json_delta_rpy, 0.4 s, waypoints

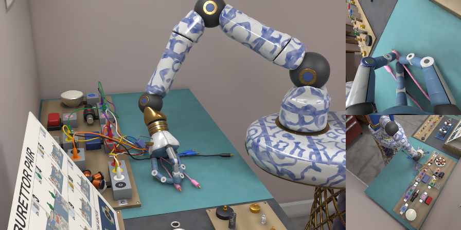R 443 181 824, -31 67 -67, 28 -61 -74, 14, tips 0 -27 147, 8 -6 138, -7 -6 138. Base. Camera 407 1186 1476, 4 -91 -41, -100 -4 1

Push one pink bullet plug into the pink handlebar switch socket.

{"arm": {"position": {"x": -1.1, "y": 1.3, "z": -3.5}, "rotation": {"roll": 0.1, "pitch": 0.2, "yaw": 0.1}, "grip": 0.00, "thumb": {"thumb_x": 0.0, "thumb_y": 3.9, "thumb_z": -0.9}, "index": {"index_x": -11.9, "index_y": 2.8, "index_z": -5.8}, "middle": {"middle_x": 12.7, "middle_y": 1.7, "middle_z": -6.9}}, "base": {"forward": 0.1, "left": -0.1, "turn_left": 0.0}}
